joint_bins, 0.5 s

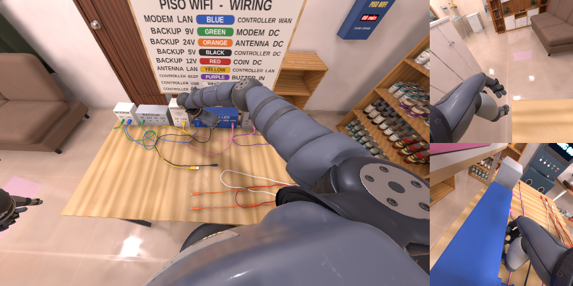R joints 82 11 -121 47 -92 94 -14, 609 -249 36, 13 -9 -99, -58 -82 0, 0, tips 15 36 106, 18 56 109, 7 45 62, -11 43 56, -22 42 51. L joints 91 81 -107 130 -139 93 -35, 443 420 175, 35 -4 -93, -11 -99 0, 22, tips 14 -28 124, 23 -65 125, 7 -66 125, -10 -40 66, -22 -39 59. Torso joints 723. Base. Head -26 54. Camera 114 -31 624, 53 -26 -81, -44 -90 0

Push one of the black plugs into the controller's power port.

128 128 128 129 128 128 129 0 128 128 128 128 128 128 128 128 128 128 128 128 128 128 128 128 128 128 128 128 128 128 60 128 128 128 128 128 128 128 128 128 128 128 128 128 128 128 128 128 128 128 128 128
